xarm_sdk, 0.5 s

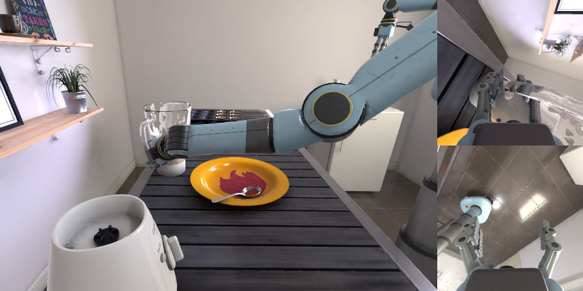R 369 -585 374, 0 0 -100, 0 -100 0, 104. L 688 524 78, 88 -9 -47, 48 9 87, 29. Camera 68 848 374, 65 -66 -36, -71 -71 1
right.set_servo_cartesian([369.3, -585.5, 374.1, -180.0, 0.0, 0.0])
right.set_gripper_position(850)
left.set_servo_cartesian([688.4, 524.2, 77.8, 118.3, 7.1, 87.9])
left.set_gripper_position(235)

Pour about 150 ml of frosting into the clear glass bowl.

left.set_servo_cartesian([688.2, 524.4, 77.8, 118.4, 7.1, 88.0])
left.set_gripper_position(0)
